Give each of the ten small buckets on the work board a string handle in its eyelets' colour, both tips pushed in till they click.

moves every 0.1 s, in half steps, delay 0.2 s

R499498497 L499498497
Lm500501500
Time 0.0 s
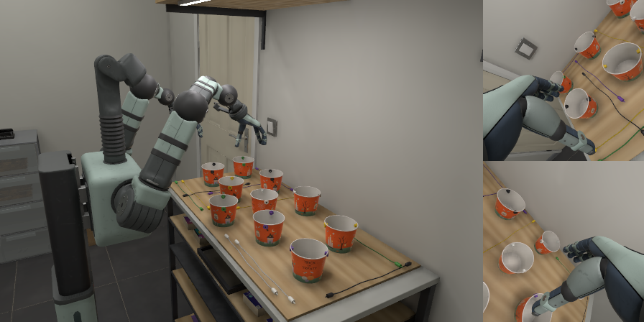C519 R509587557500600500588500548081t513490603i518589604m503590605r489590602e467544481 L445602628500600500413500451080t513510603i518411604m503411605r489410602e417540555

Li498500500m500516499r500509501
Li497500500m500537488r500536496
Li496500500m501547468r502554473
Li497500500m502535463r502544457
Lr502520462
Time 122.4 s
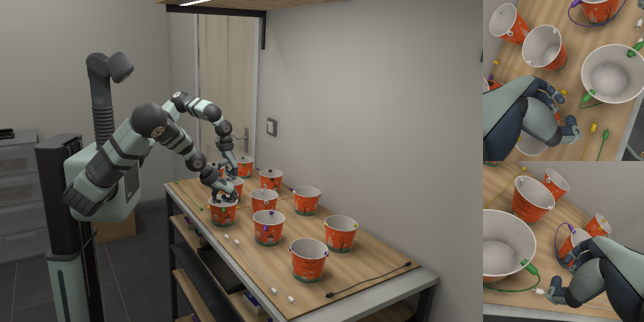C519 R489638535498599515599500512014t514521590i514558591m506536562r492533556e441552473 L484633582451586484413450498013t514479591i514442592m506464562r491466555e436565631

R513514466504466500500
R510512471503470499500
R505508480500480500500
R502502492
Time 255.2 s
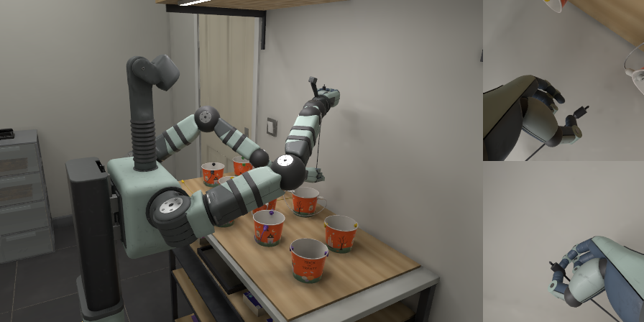C519 R574540569484483597599500517002t516528590i516546591m505538553r491536547e530579460 L572619565553515583416497554014t514479591i515442592m505463563r492466555e471566549

L499498506502500501500
L496498500
hold
hold
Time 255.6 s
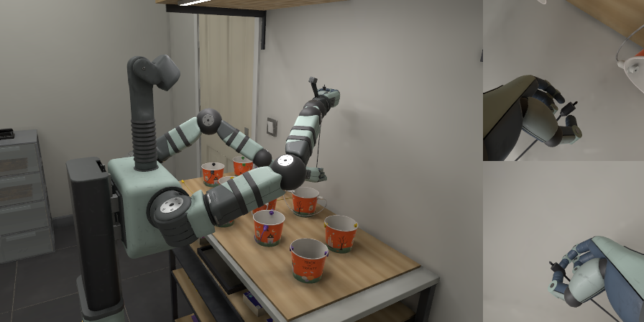C519 R574541569483483597599500517002t516528590i516546591m505538552r491536547e530579460 L575621570553514584416495554014t514479591i515442592m505463563r492466555e472567550

L497498501
Rt500510496i502489492 L497498501
L496498503
Lt500496500i500503500
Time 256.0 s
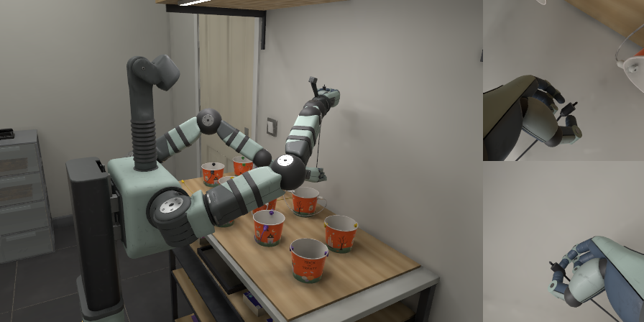C519 R574540569483483597599500517002t515528590i516546591m505538553r491536547e530579460 L575621570553514584416495554014t514479591i515442592m505463563r492466555e472567550

Lt500495500i500505500
Li500505500
Li500505500
Lt500498500i500505500
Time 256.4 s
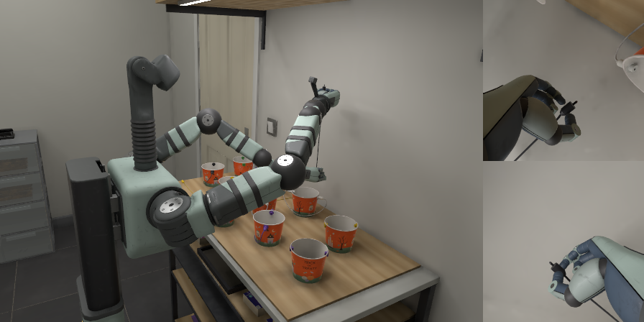C519 R574540569483483597599500517002t515528590i516546591m505538552r491536547e530579460 L575621570553514584416495554008t514476591i515446592m505464563r492466555e472567551

Li500505500
Lt500498500i500505500
Lt501497500i501505500
Lt501499498i501502498
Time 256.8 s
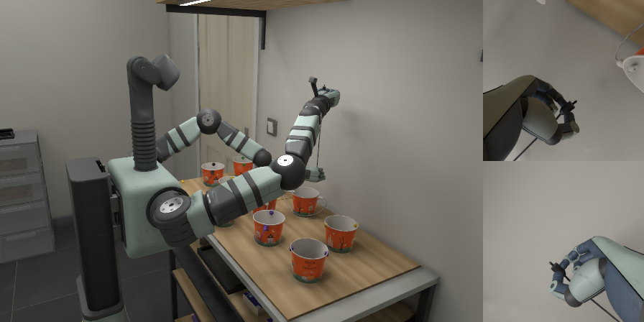C519 R574540569483483597599500517002t515528590i516546591m505538552r491536547e530579460 L575621570553514584416495554004t514474591i515450592m505464562r492466555e472567551

Lt501495496i501506495m500500498r500500498
Lt501490494i502509493m500500497
Lr500500497
Lt501489496i502510496m500500497
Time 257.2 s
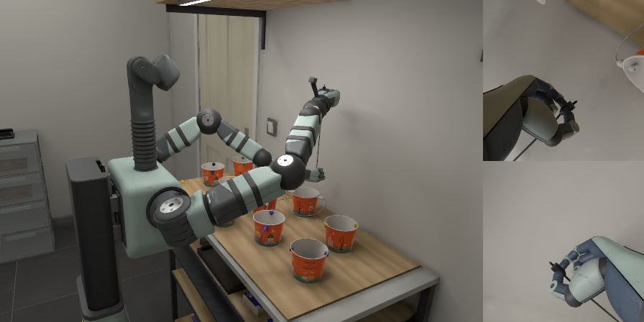C519 R574540569483483597599500517002t515528590i516546591m505538552r491536547e530579460 L575621570553514584416495554002t515473590i516453591m505464561r492466554e472567551

Lt501490496m500500497r500500498
Lt502490496i501510495r500500498
Lm500500497r500500498
hold
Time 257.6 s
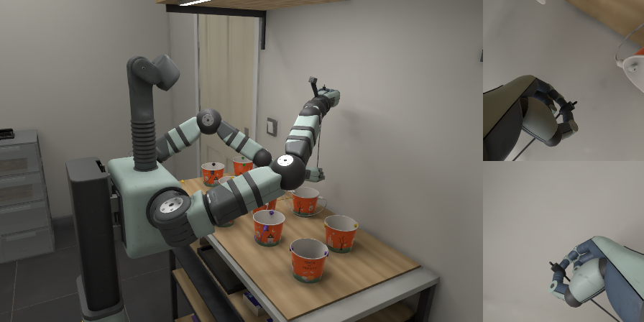C519 R574540569483483597599500517002t515528590i516546591m505538552r491536547e530579460 L575621570553514584416495554001t514472590i515453591m505463558r492466552e472567551

Lt501494498i501506497m500500499
Lt500499500i500501500m500500501r500500501
Lt500501500i500499500m500500502
hold
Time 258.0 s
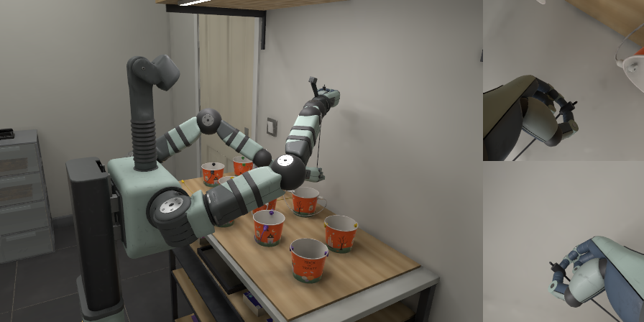C519 R574540569483483597599500517002t515528590i516546591m505538552r491536547e530579460 L575621570553514584416495554001t514472590i515453592m505463555r492466550e472567551

Lt500501499i500499499
hold
Lt500505500i500496499
Lt499509501i498490499m500500502r500500502
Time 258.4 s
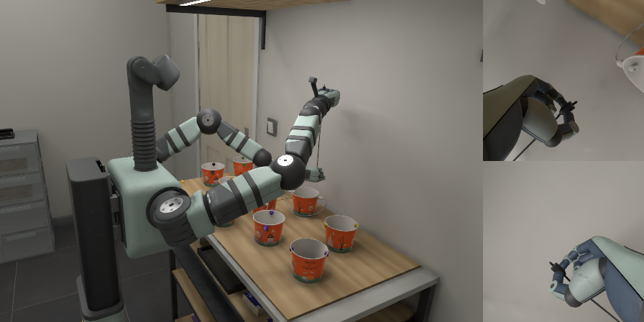C519 R574540569483483597599500517002t515528590i516546591m505538552r491536547e530579460 L575621570553514584416495554004t514474590i515451592m505463557r492466551e472567551

Lt500507501i499491500m500500504r500500503
Lt500502500i499495500m500500504r500500503
Lt501498500r500500502
hold
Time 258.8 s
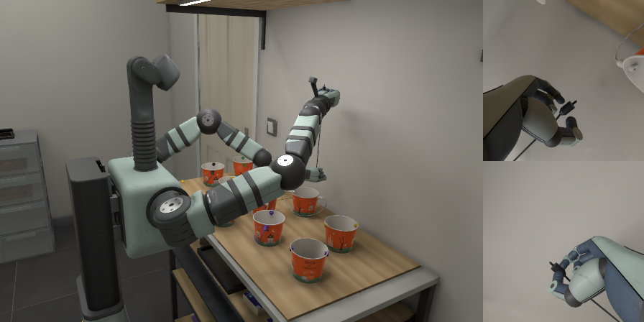C519 R574540569483483597599500517002t515528590i516546591m505538552r491536547e530579460 L575621570553514584416495554016t514482590i514442591m505464560r492466553e472567551

Lt500498500m500500501r500500501
hold
hold
hold
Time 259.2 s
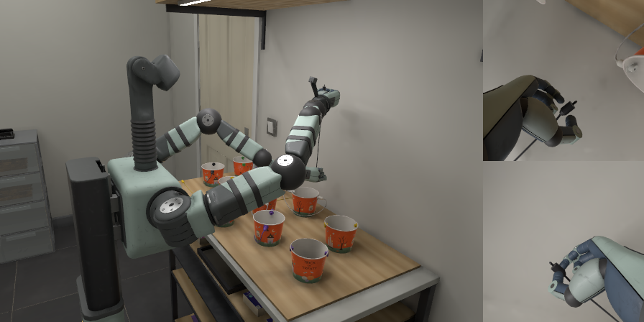C519 R574540569483483597599500517002t515528590i516546591m505538552r491536547e530579460 L575621570553514584416495554014t514479590i514442591m505464562r492466555e472567551

hold
L496498500
L495500497t500499500i500501500
Lt500496500i500504500
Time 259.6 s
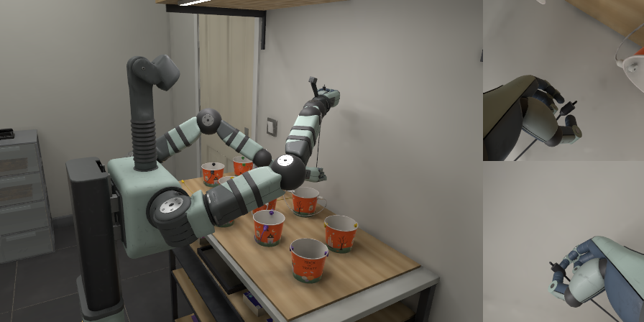C519 R574540569483483597599500517002t515528590i516546591m505538552r491536547e530579460 L575621570553514584416495554013t514479590i514442591m505464562r492466555e472567551

hold
L496498500t500496500i500504500
Li500504500
Li500504500
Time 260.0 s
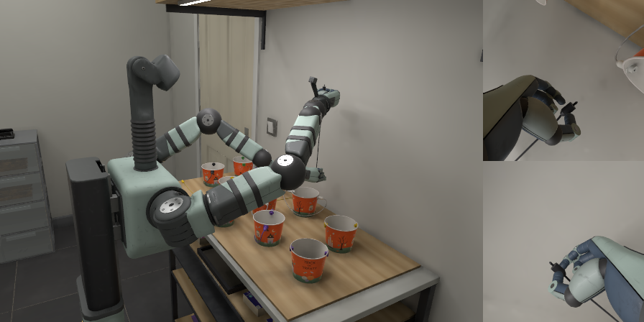C519 R574540569483483597599500517002t515528590i516546591m505538552r491536547e530579460 L575621570553514584416495554009t514476590i515445591m505464562r492466555e472567550

Lt500498500i500505500
Lt500498500i500505500
Lt500497500i500505500
Lt500502500i500501500
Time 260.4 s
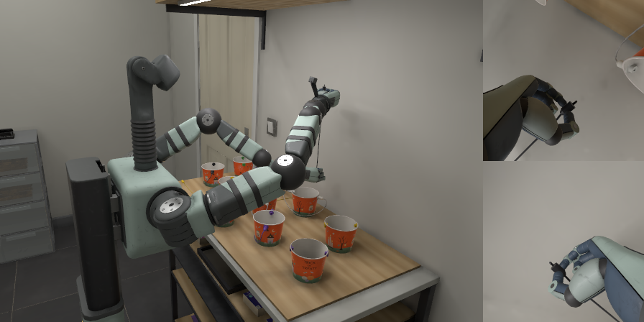C519 R574540569483483597599500517002t515528590i516546591m505538552r491536547e530579460 L575621570553514584416495554004t514473590i515450592m505464562r492466555e472567550

Lt501498498i501503498m500500499r500500499
Lt501493496i501507495m500500497r500500497
Lt501489494i502509494
Lt501490495m500500497
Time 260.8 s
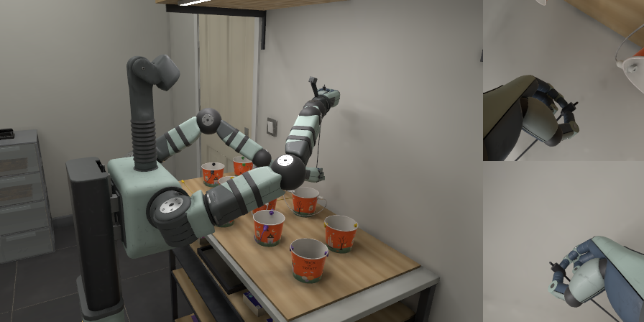C519 R574540569483483597599500517002t515528590i516546591m505538552r491536547e530579460 L575621570553514584416495554002t515473590i516452591m505464562r492466555e472567550

Lt501490496i502510495m500500497r500500498
Lr500500498
Lm500500497r500500498
Lr500500498
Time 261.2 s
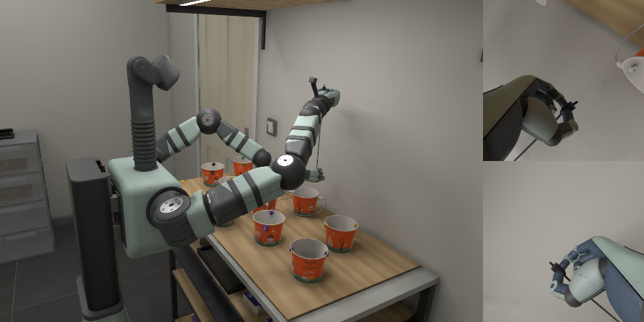C519 R574540569483483597599500517002t515528590i516546591m505538552r491536547e530579460 L575621570553514584416495554001t515472589i516453591m505464558r492466552e472567550

hold
Lt501490495m500500498r500499498
B500501500
B500506500
Lm500499499r500499499 B500515500
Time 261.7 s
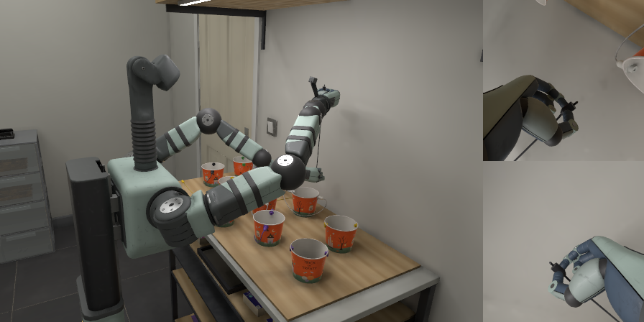C519 R574540569483483597599500517002t515528590i516546591m505538552r491536547e530579460 L575621570553514584416495554001t515472590i516453591m505463555r492466549e472567550

B500526500
B500536500
B500545500
B500552501
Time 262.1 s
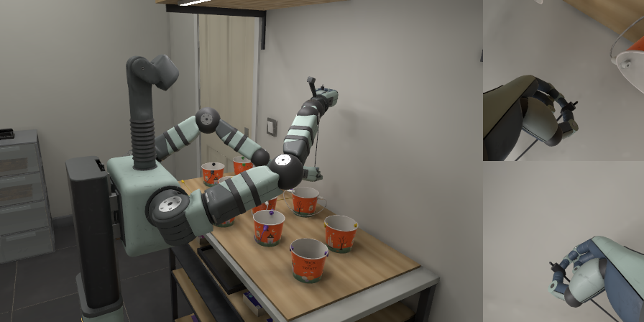C519 R572540572484482597599500517002t515528590i516546591m505538552r491536547e527579466 L573621574553514584416495554001t515472590i516453591m505463553r492464548e469567555

B501559501
B501563500
B500567500
B500570501
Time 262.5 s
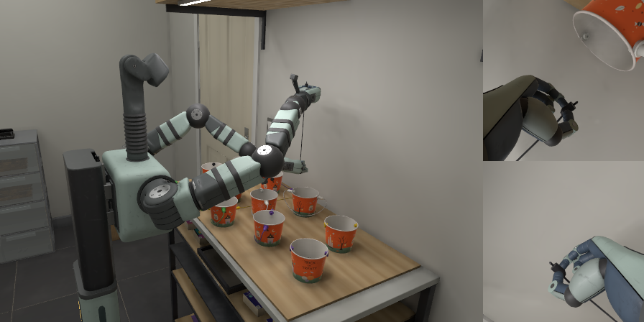C519 R560540593483483597599500517002t515528590i516546591m505538552r491536547e517579484 L561621594553514584416495554001t515472590i516453591m505463553r492464548e458567574

B500571501
B501570500
B500568500
B500565500
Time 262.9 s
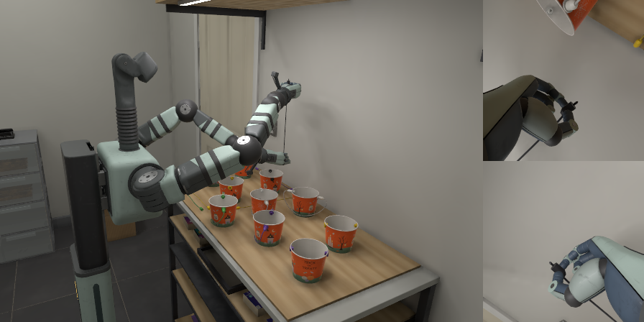C519 R546540618483483597599500517002t515528590i516546591m505538552r491536547e503579510 L547621619553514584416495554001t515472590i516453591m505463553r492464548e444567600

B500560501
Rt499510496 B501553501
B500546500
B500539500
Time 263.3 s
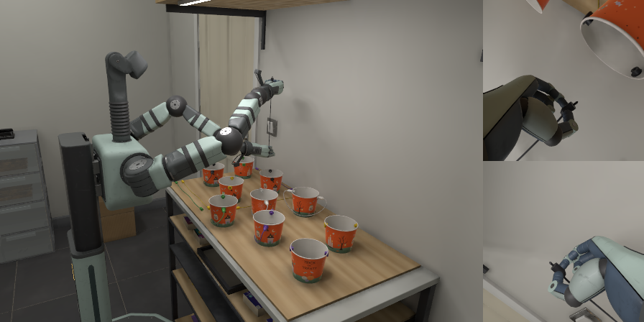C519 R532540643483483597599500517002t515528590i516546591m505538552r491536547e489579534 L533621644553514584416495554001t515472590i516453591m505463553r492464548e430567624

B500530500
B500520500
B500509500
hold
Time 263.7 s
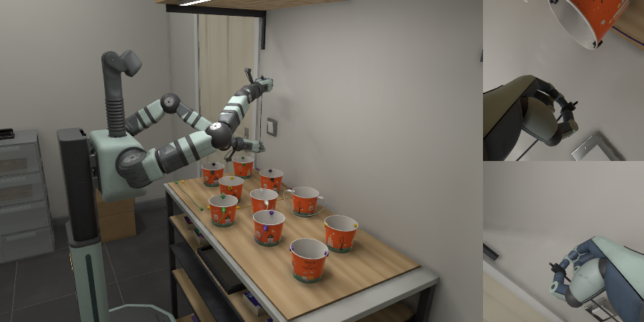C519 R523540658483483597599500517002t514528590i516546591m505538552r491536547e481579549 L524621659553514584416495554001t515472590i516453591m505463553r492464548e422567638

hold
hold
hold
hold
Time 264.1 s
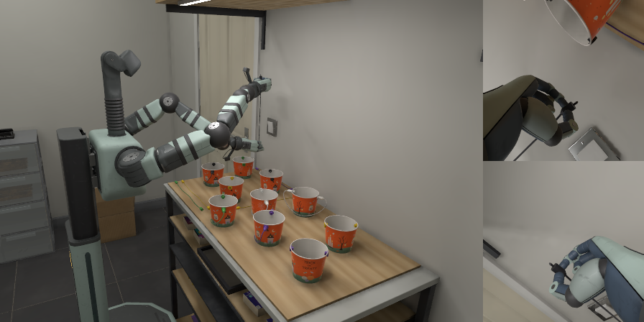C519 R523540659483482597599500517002t514528590i516546591m505538552r491536547e480579551 L524621660553514584416495554001t515472590i516453591m505463553r492464548e421567640

hold
hold
hold
Lt502490496i502510493r500499499
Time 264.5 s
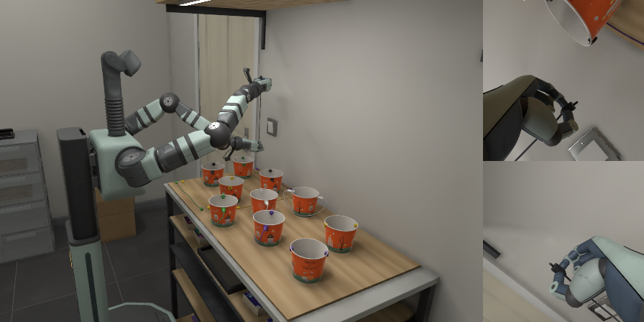C519 R523540659483483597598500517002t514528590i516546591m505538552r491536547e480579551 L523621661553514584416495554001t515472590i516453591m505463553r492464548e421567640

hold
hold
hold
hold
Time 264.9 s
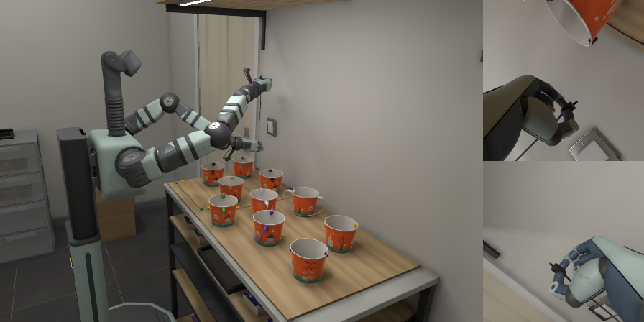C519 R523540659483483597599500517002t514528590i516546591m505538552r491536547e480579551 L524621660553514584416495554001t515472590i515453591m505463553r492463547e421567640

hold
hold
hold
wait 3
R493520501494498504500t502512494i503487491 L483488489491504500500t501488494i503512492
